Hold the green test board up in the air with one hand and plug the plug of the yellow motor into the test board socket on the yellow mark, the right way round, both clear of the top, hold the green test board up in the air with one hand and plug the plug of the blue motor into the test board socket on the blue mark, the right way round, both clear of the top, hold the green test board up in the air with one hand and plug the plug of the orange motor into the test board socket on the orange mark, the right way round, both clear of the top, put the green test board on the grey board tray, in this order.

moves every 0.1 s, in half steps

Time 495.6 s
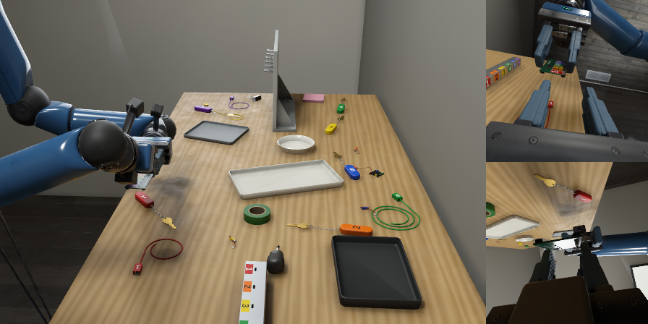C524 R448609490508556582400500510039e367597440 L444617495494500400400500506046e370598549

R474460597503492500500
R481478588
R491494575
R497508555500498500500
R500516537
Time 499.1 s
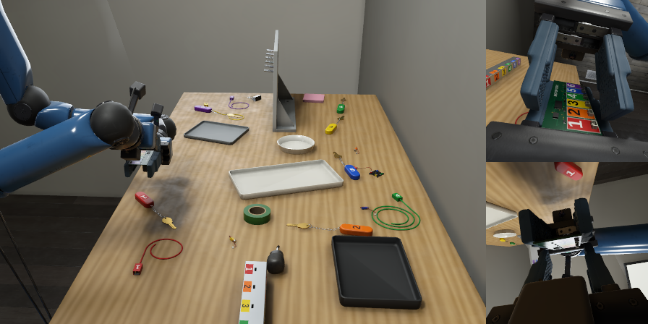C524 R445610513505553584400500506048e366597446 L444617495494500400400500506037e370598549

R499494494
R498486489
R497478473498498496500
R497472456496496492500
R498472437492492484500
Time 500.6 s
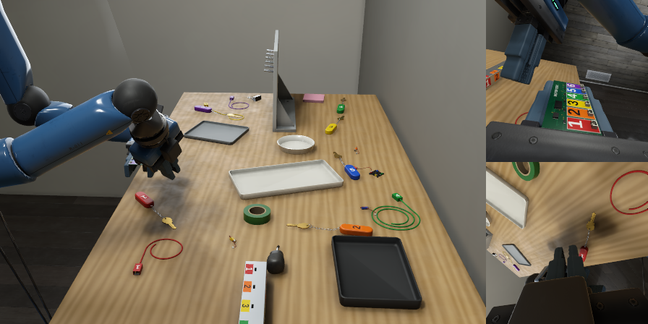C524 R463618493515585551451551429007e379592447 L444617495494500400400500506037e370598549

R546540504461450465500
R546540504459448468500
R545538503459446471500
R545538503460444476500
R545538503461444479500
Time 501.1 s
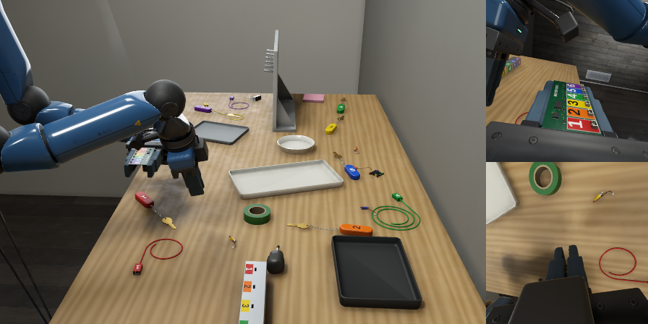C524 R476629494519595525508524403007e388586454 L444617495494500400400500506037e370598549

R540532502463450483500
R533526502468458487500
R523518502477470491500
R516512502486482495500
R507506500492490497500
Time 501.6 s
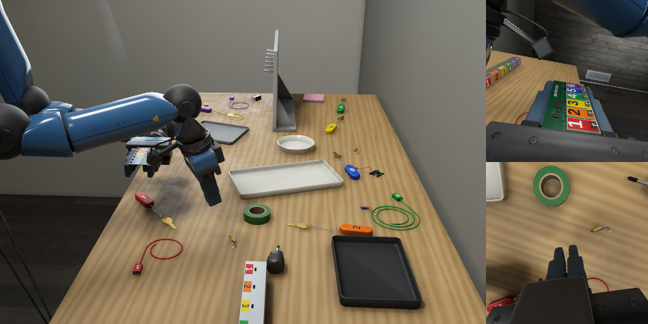C524 R483635495523597510539500408007e395580460 L444617495494500400400500506037e370598549

hold
hold
hold
R506502492502502497500
R513504482504500491500
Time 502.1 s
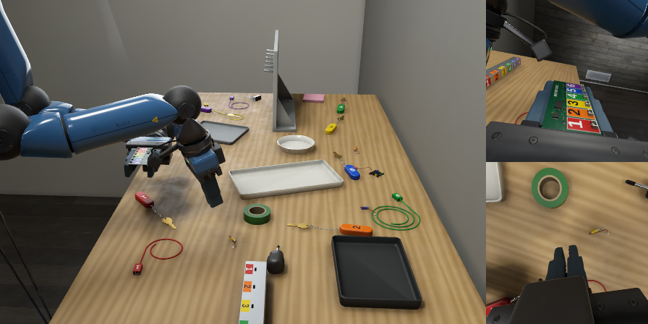C524 R485635493526596511539500408007e394581459 L444617495494500400400500506037e370598549

R524510470507500483500
R534514460510500480500
R538524451509500477500
R538530451508500479500
R529536459506500485500
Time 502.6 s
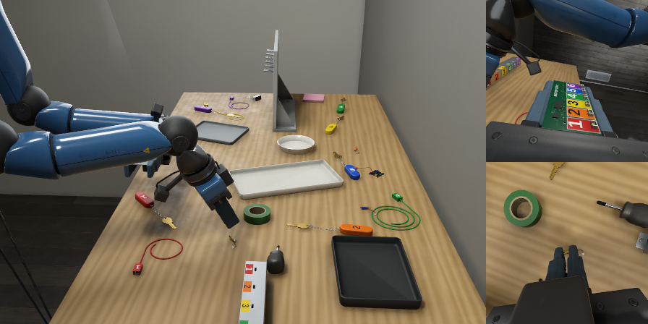C524 R494641482542589518540500408007e391584453 L444617495494500400400500506037e370598549

R522534469504500491500
R512526479
R508516489
R504508495
hold
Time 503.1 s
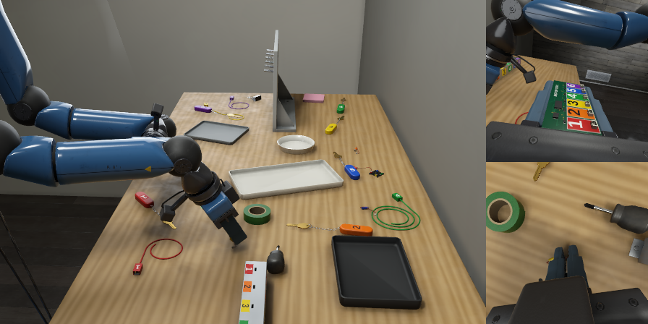C524 R497647478544588519540500408007e393584451 L444617495494500400400500506037e370598549

hold
R498502499
R498506499
R498510499
R498512499
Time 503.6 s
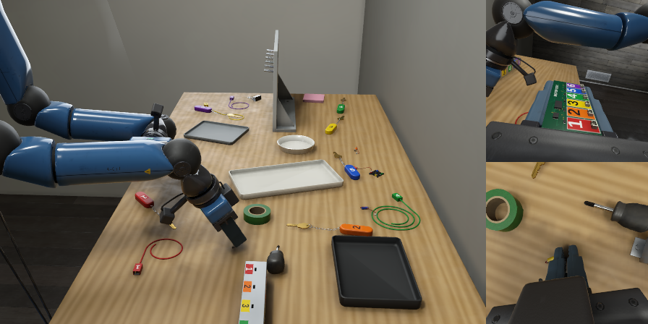C524 R496649478544588519540500408007e393584451 L444617495494500400400500506037e370598549

R498510499
R498508499
R498506499
hold
hold
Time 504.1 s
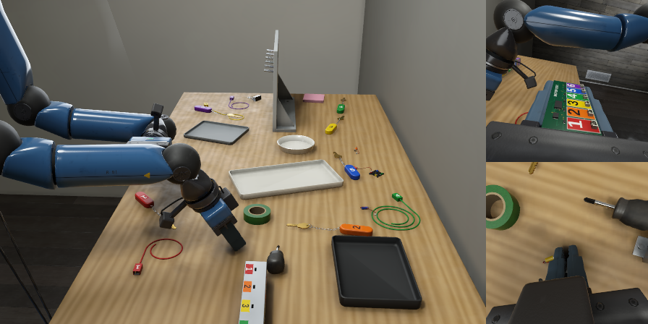C524 R496650477544588519540500408007e393584451 L444617495494500400400500506037e370598549

hold
hold
hold
R500500500
R500502500500500500492
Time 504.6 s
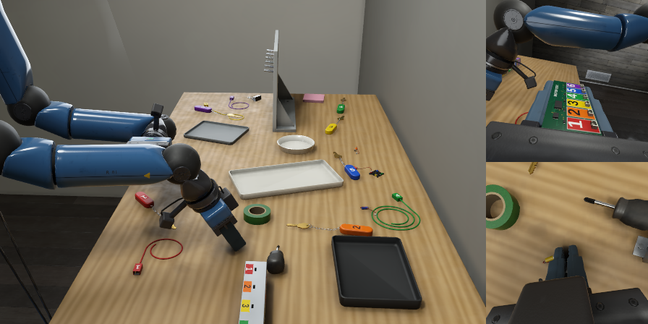C524 R496651477544588519540500408007e393584451 L444617495494500400400500506037e370598549

hold
hold
hold
hold
hold
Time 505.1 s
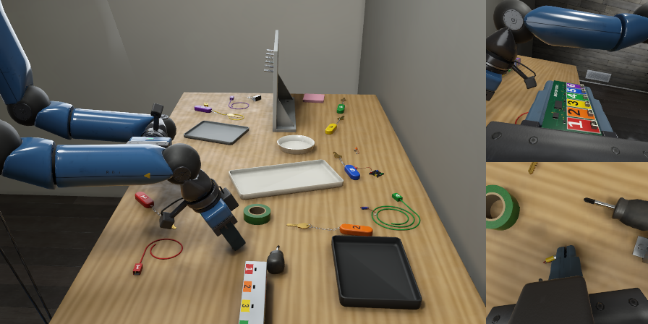C524 R496651477544588519540500408002e393584451 L444617495494500400400500506037e370598549

R499496502
R499488502501498498500
R502472501501496498500
R499456502504494498500
R490440503510486497500
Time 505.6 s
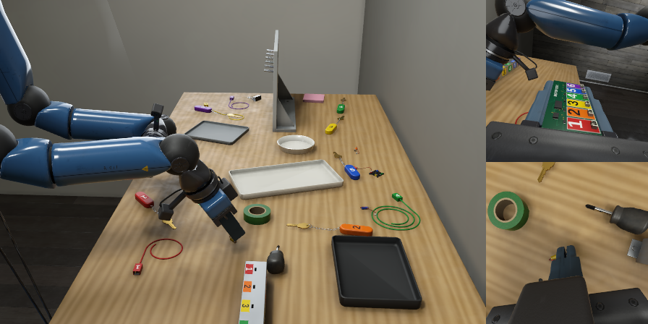C524 R496643478545586523543502410002e392585450 L444617495494500400400500506037e370598549

R476432502516478494500
R454430502524468490500
R430432501531456485500
R407436499537448480500
R390440499543444474500
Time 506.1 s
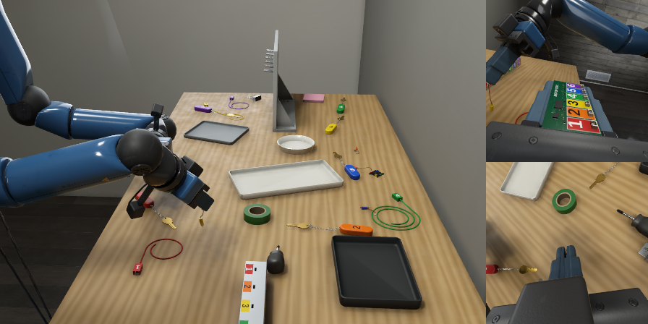C524 R477625478539569560574515435002e378593442 L444617495494500400400500506037e370598549

R380442500547444469500
R376442497549448466500
R377442496550452465500
R379442497548456463500
R391450511545462466500
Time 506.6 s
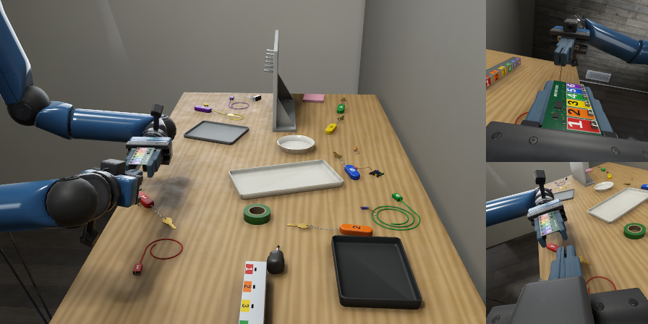C524 R444609477519524595598505480002e357600437 L444617495494500400400500506037e370598549

R406460528538470471500
R426474555526482481500
R445486576515490489500
R467496587508494496500
R487502587
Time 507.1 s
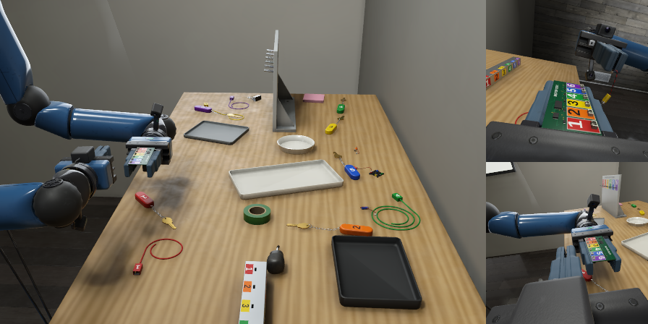C524 R429604495507505600600495493002e345601440 L444617495494500400400500506037e370598549

R508504575
R524506559
R535504540
R540504526
R537504514
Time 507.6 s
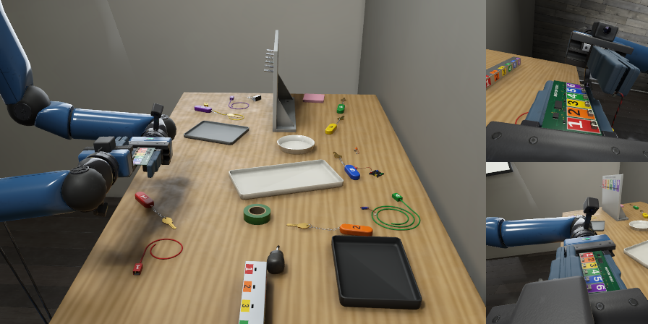C524 R436606508507505600600495493002e351600441 L444617495494500400400500506037e370598549

R530504507
R520502502
R512500501
R504502501
hold
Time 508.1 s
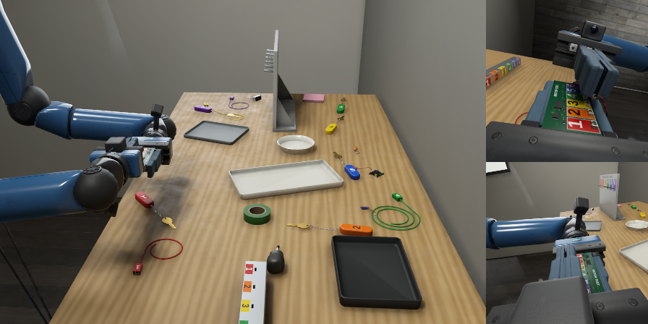C524 R440606508508505600600495493002e356600442 L444617495494500400400500506037e370598549

R500498500
hold
R500500500
R503504500
R506508499
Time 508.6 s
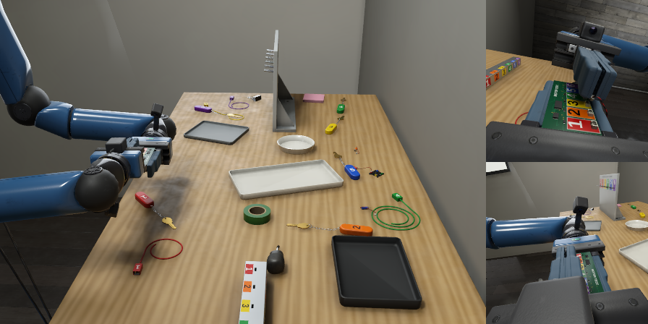C524 R440607508508505600600495493002e356600442 L444617495494500400400500506037e370598549

R504510498
R501510498
hold
R500502500
R500502503
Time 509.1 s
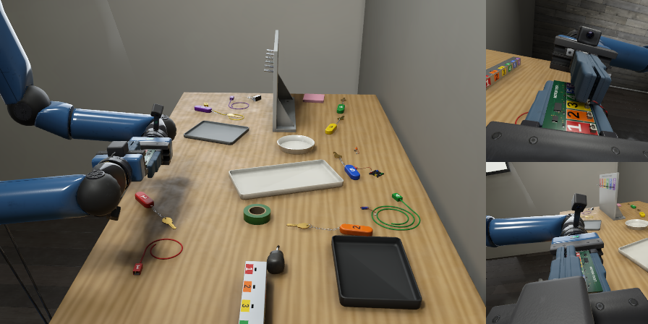C524 R441608508508505600600495493002e357600442 L444617495494500400400500506037e370598549

hold
R500502503
hold
hold
hold
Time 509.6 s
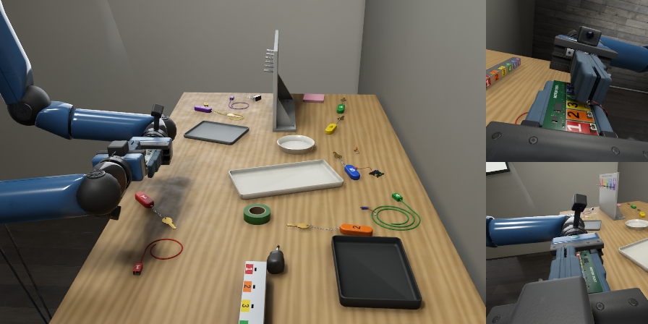C524 R441608508508505600600495493002e357600442 L444617495494500400400500506037e370598549

hold
hold
hold
R501502498
R502502497
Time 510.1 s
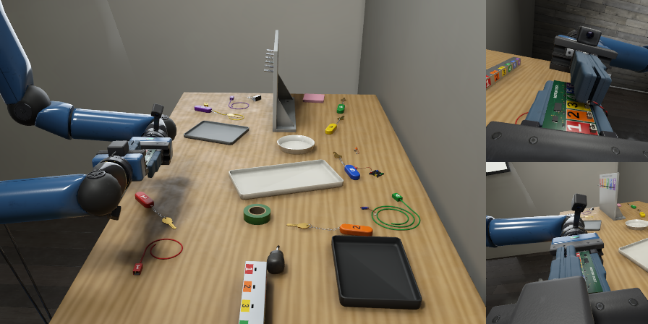C524 R441608508507505600600495493002e357600442 L444617495494500400400500506037e370598549

hold
hold
hold
R497502500
R499502502
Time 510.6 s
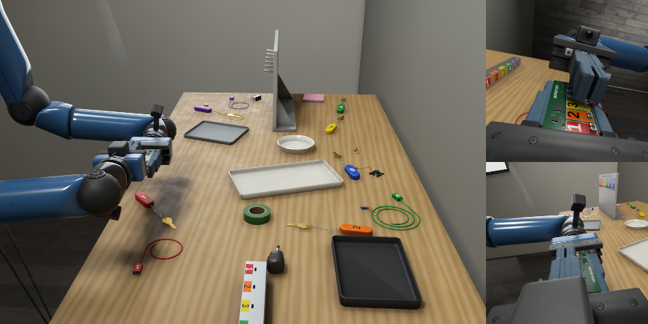C524 R441608508508505600600495492002e357600442 L444617495494500400400500506037e370598549

R498502503
R499502504
hold
hold
hold
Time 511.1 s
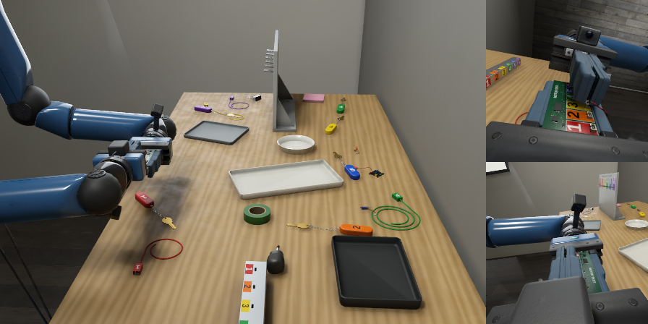C524 R441608509508505600600495493002e357600442 L444617495494500400400500506037e370598549

hold
hold
hold
R498498499
R500494497
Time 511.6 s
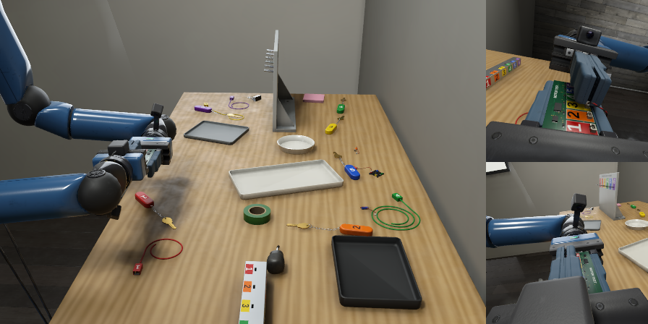C524 R441608508508505600600495493002e357600442 L444617495494500400400500506037e370598549

R500494497
R498496496
hold
hold
R499504502
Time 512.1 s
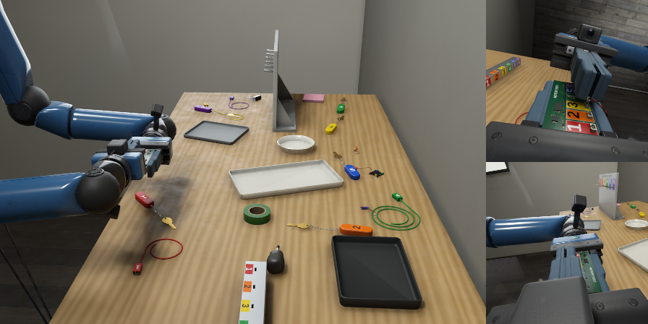C524 R441608508508505600600495493002e357600442 L444617495494500400400500506037e370598549

R499508502
hold
hold
hold
hold
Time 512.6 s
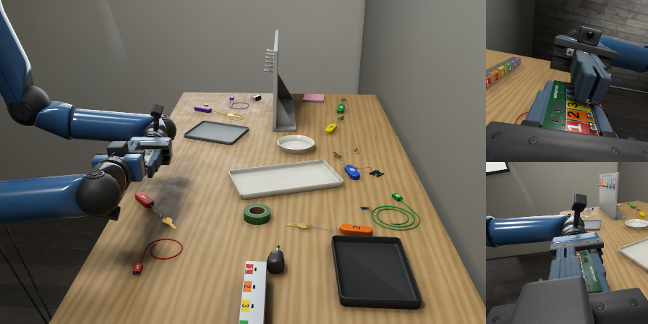C524 R441608508508505600600495493002e357600442 L444617495494500400400500506037e370598549

hold
R498502499
R496502499
hold
hold
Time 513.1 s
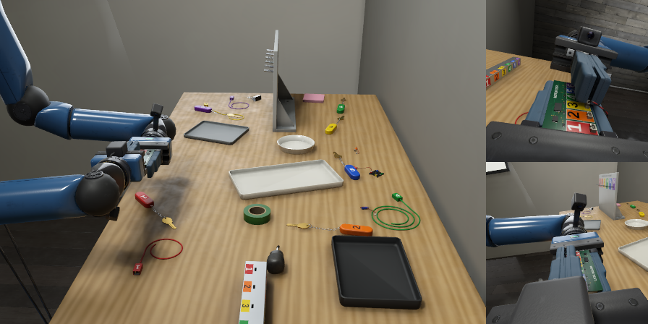C524 R440608508508505600600495492002e356600442 L444617495494500400400500506037e370598549

R500502500500500500500
hold
R502502501
R500502503
hold
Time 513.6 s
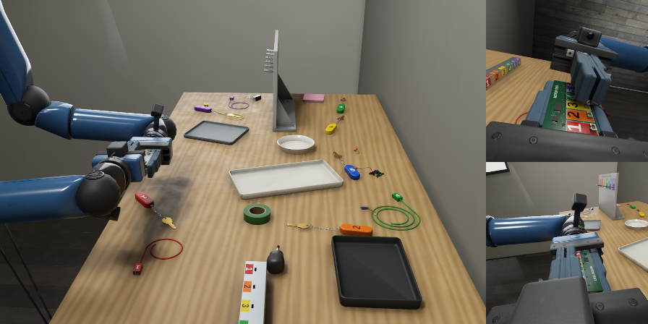C524 R441608508508505600600495492002e357600442 L444617495494500400400500506037e370598549

R500502503
hold
R500502500
hold
hold
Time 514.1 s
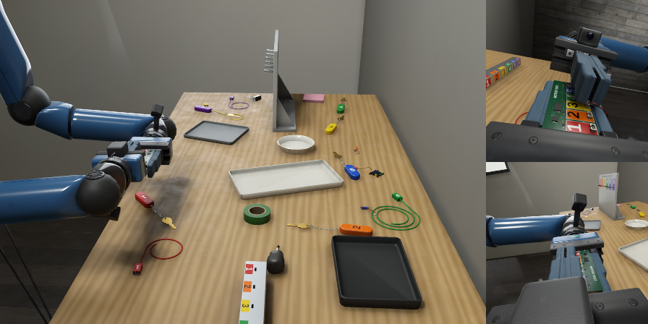C524 R441608508508505600600495492002e357600442 L444617495494500400400500506037e370598549

hold
R500502497500500500509
R500502493
hold
hold
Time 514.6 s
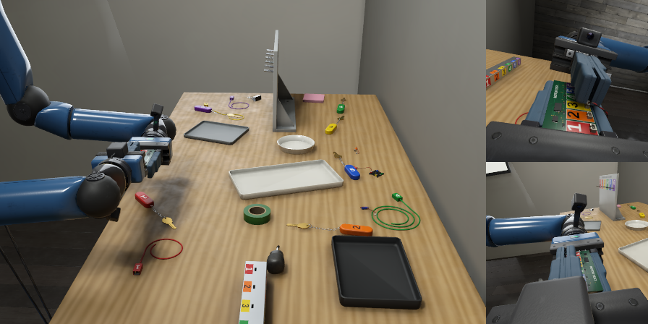C524 R441609508508504600600495493002e357600442 L444617495494500400400500506037e370598549

hold
R500502497
R500502497497500500509
hold
hold
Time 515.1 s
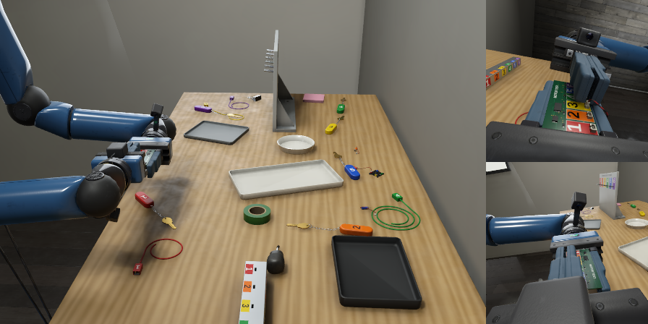C524 R441609507508505600600495493003e357600442 L444617495494500400400500506037e370598549

R500500500500500500490
R500498500500500500510
R500498500500500500506
R500500500
hold
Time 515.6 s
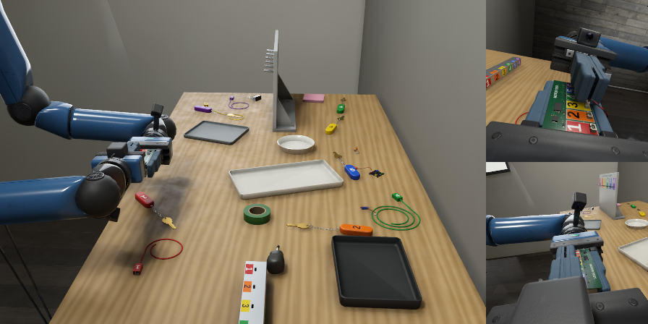C524 R441609507508505600600495493008e357600442 L444617495494500400400500506037e370598549

hold
hold
R500498500
R499492502
R497488500
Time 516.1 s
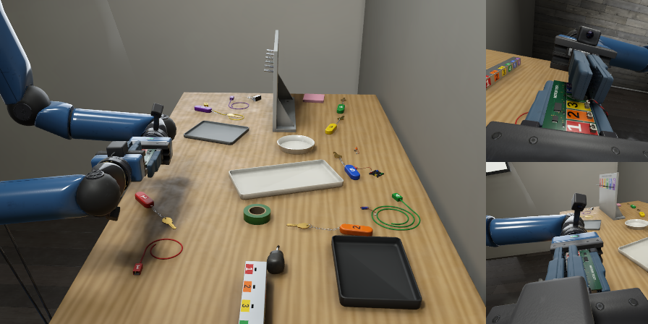C524 R441608507508505600600495493007e357600442 L444617495494500400400500506037e370598549

R494492501
R493498500
R494506501
R497512500
R500512500
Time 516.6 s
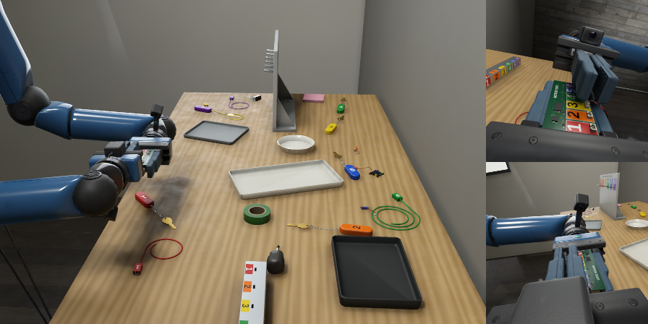C524 R439608507508505600600495493007e356600442 L444617495494500400400500506037e370598549

R500512500
R500512500
R498514499
hold
hold
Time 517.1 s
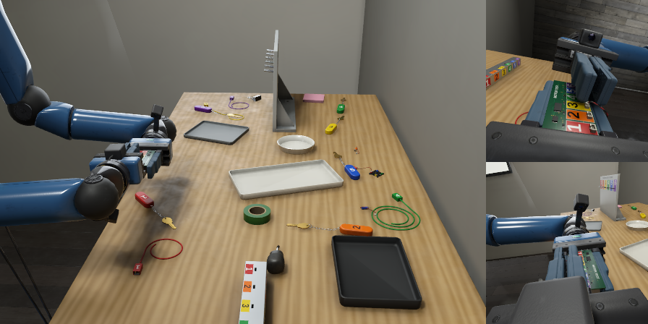C524 R440609507507503600600495493007e356600442 L444617495494500400400500506037e370598549

hold
R499508502
R498502499
R498494489494502505500
R498486472491504509500
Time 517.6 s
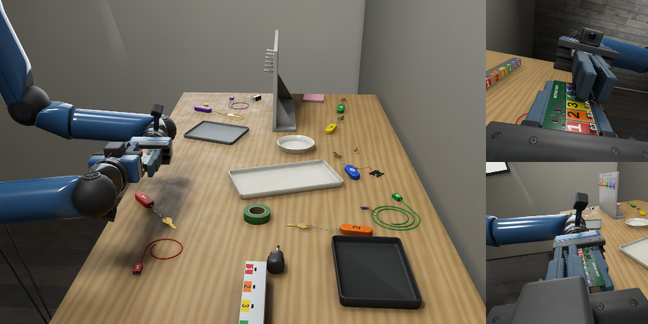C524 R439608506508506599600497492007e355600441 L444616495494500400400500506037e370598549

R499478447488508513500
R503476428483510520500
R515480410480514528500
R530488396477516532500
R545494392477520532500
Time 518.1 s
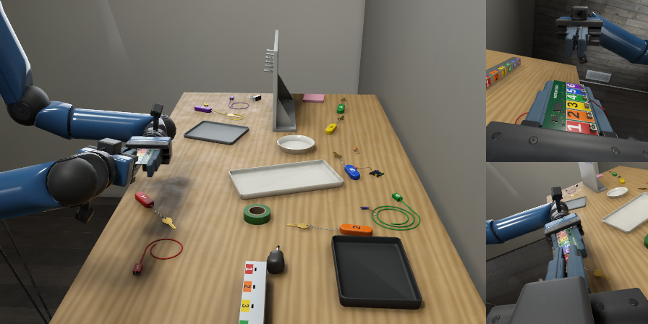C524 R444603482517527595596517478007e355600438 L444617495494500400400500506037e370598549

R558500392477522532500
R559502390478522534500
R556502388479524532500
R549504385480524528500
R544504381482522524500
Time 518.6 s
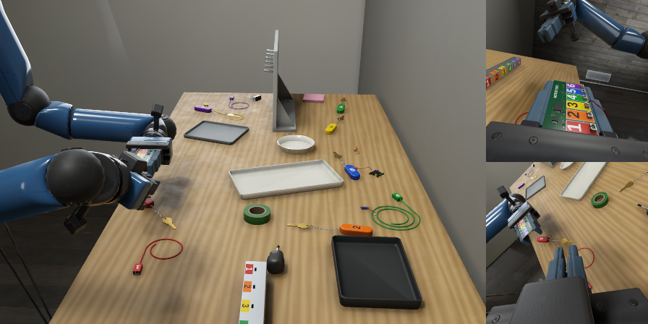C524 R460604448526552581579537451007e373594428 L444617495494500400400500506037e370598549

R536502378484522523500
R529502378483524520500
R520502376483524520500
R512502373484524518500
R505502373486524517500
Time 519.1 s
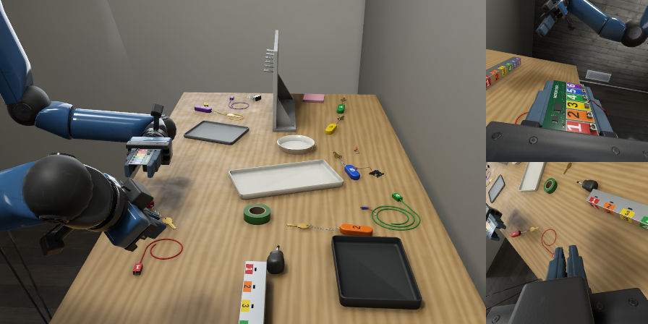C524 R466605414532568566558541430007e381587415 L444617495494500400400500506037e370598549

R498502373486524517500
R490502374486524517500
R484502375487526515500
R477500378487526515500
R470500377487526515500
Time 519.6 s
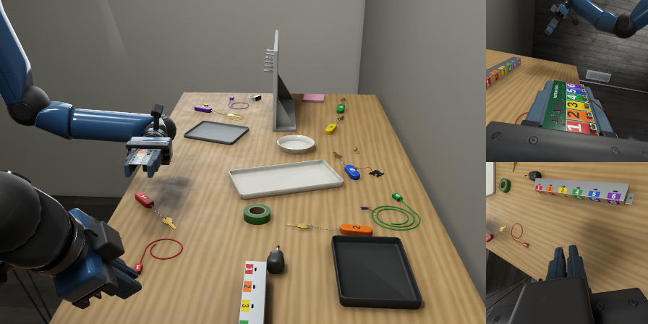C524 R462605383535579551536539415007e383582404 L444617495494500400400500506037e370598549

R464500378486528512500
R456500382486528512500
R450500385486530512500
R443500387486532509500
R435500392486534509500
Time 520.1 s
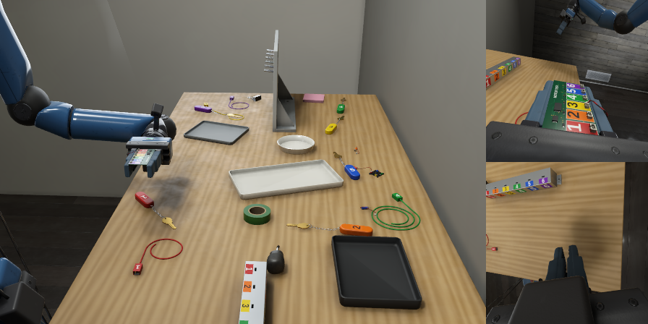C524 R449605351538588530506530405007e379578393 L444617495494500400400500506037e370598549

R430500395486534509500
R424500401484536508500
R419498404483540507500
R411498411482544504500
R405498417480546503500
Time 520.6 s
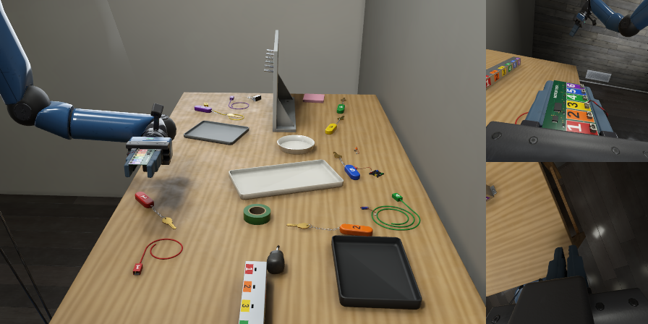C524 R426605324539592501467515407007e370579388 L444617495494500400400500506037e370598549

R399498425479550502500
R397498434478552499500
R405496444479550495500
R418496456482544494500
R441496470485534497500
